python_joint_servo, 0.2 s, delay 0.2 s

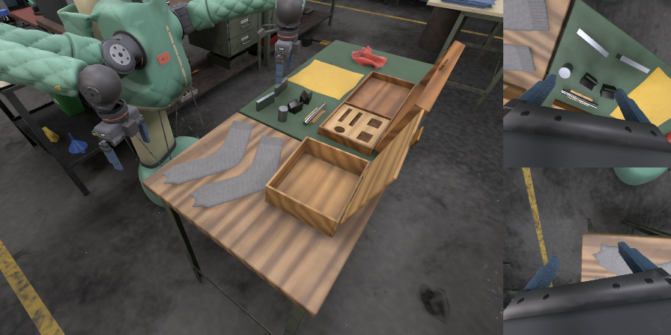R joints 32 125 -33 130 115 -75 18, 420 -580 122, 0 0 -100, 0 100 0, 110. L joints 104 22 -85 100 104 -97 79, 707 -67 165, 0 0 -100, 0 100 0, 110. Torso joints 452. Base. Camera 943 -953 635, -26 63 -73, 93 37 -1
right.servo_j([0.562, 2.179, -0.568, 2.278, 2.014, -1.307, 0.316])
right.gripper.move(0.110)
left.servo_j([1.808, 0.385, -1.490, 1.738, 1.814, -1.697, 1.377])
left.gripper.move(0.110)
torso.move(0.452)
base.move(0.000, 0.000, 0.000)

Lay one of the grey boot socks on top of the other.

right.servo_j([0.563, 2.178, -0.574, 2.276, 2.013, -1.305, 0.313])
left.servo_j([1.808, 0.380, -1.491, 1.733, 1.814, -1.698, 1.377])
base.move(0.011, -0.059, 0.000)
